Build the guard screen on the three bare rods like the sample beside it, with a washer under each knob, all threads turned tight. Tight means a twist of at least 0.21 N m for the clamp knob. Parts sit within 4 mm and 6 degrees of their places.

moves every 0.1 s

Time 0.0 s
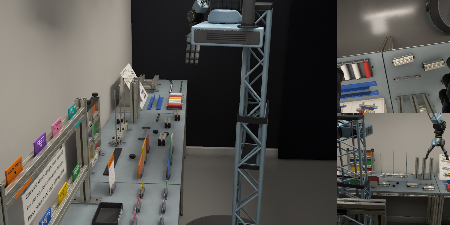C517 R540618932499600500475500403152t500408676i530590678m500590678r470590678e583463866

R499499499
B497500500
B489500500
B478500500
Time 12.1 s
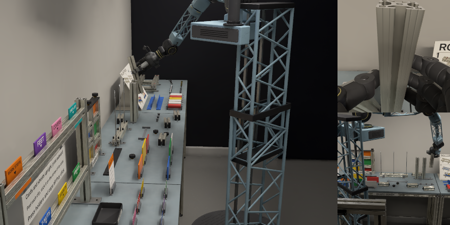C517 R443638942420560500506509599030t500472675i530526678m500525677r470526678e561510902

R492462502497501485500
R492459501500501485500
R493456500502502485500
R492455498504504485500
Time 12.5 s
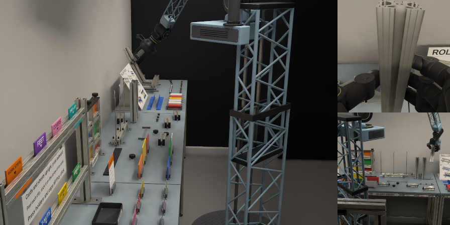C517 R441621943434575503511506599030t500472675i530526678m500525677r470526678e542484891

R491453495507505484500
R491453493509505485500e454443449
R491454489512506487500e465449451
R493459486515506488500e470454451
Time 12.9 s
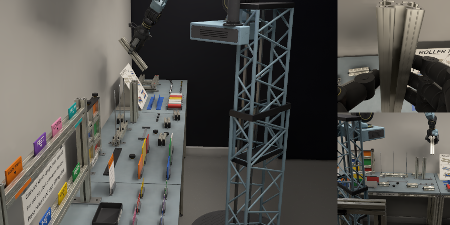C517 R438603939450585519519489598030t500472675i530526678m500525677r470526678e526460872

R492461480518506490500e472458449
R489464471520506493500e475461448
R489472463521506496500e481469455
R491480460521505498500e488479468
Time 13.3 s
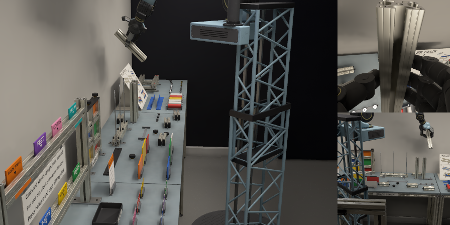C517 R434589927460579547525460588030t500472675i530526678m500525677r470526678e518444854

R493488457519503501500e494488482
R493494453516501505500e497495493
R494500449511497509500e503502505
R496505447504494513500
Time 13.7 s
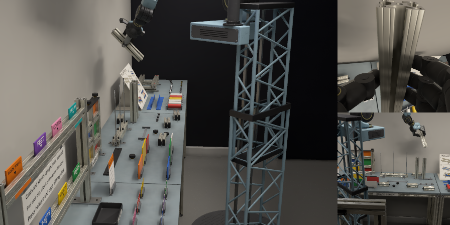C517 R432587907453564561529446579030t500472675i530526678m500525677r470526678e518441850

R499507451498491516500
R501508458493489517500m500486496
R502509464489488517500
R502508470487488516500e538523543
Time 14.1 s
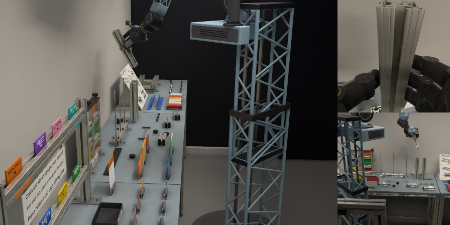C517 R431590888430555546528462588030t500472675i530526678m500525677r470526678e529448865

R503508473487488515500e540528543
R504509474486487515500e546538548
R505510476486487516500e551548550
R505509479487487516500
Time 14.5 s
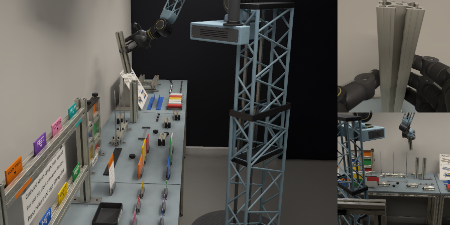C517 R432594877413544522518486597030t500472675i530526678m500525677r470526678e545462883

R504509480487488515500
R503506485490491511500
R502504494
R500501500499498502500
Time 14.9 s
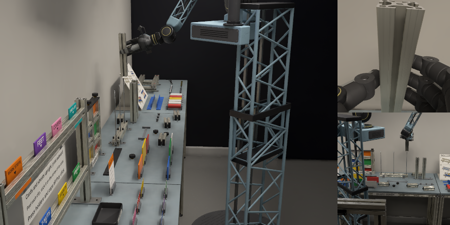C517 R433595871407535509509498600030t500472675i530526678m500525677r470526678e560479895

hold
hold
hold
R501500500
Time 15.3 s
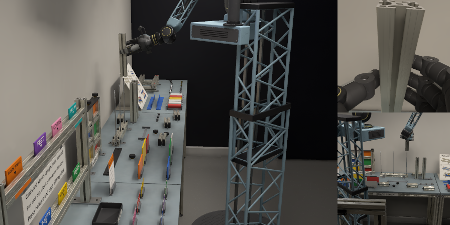C517 R433595872406534509509499600030t500472675i530526678m500525677r470526678e561480896

R501501499
R501504500500500501500
R501505501499500502500
R500503501
